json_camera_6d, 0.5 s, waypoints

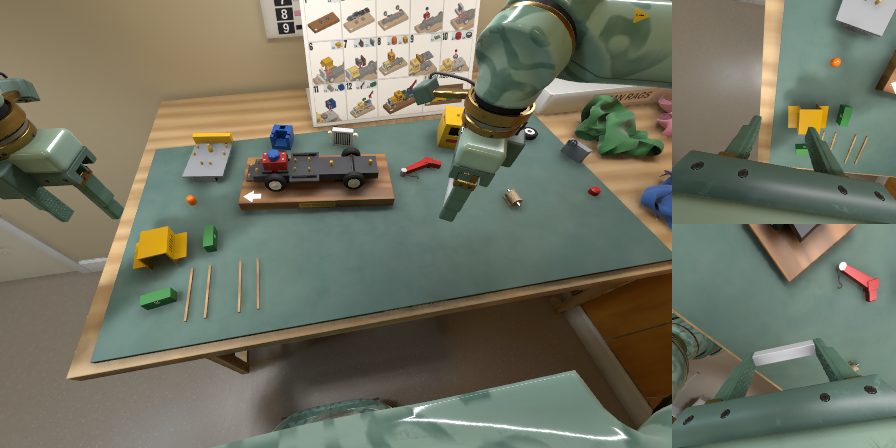R 181 -50 421, 0 58 82, 39 -75 53, 79. L -356 -19 392, 0 57 82, 100 -5 4, 62. Base. Head -10 55. Camera 435, 0 -57 -82
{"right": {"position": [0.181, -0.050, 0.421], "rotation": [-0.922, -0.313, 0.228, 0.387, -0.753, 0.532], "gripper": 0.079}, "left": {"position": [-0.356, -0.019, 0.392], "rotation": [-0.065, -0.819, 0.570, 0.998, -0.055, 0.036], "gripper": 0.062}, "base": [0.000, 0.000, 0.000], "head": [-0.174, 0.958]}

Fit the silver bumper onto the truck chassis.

{"right": {"position": [-0.009, -0.109, 0.442], "rotation": [-0.965, -0.219, 0.143, 0.261, -0.790, 0.554], "gripper": 0.069}, "left": {"position": [-0.356, -0.019, 0.392], "rotation": [-0.065, -0.819, 0.570, 0.998, -0.055, 0.035], "gripper": 0.062}, "base": [0.000, 0.000, 0.000], "head": [-0.174, 0.958]}
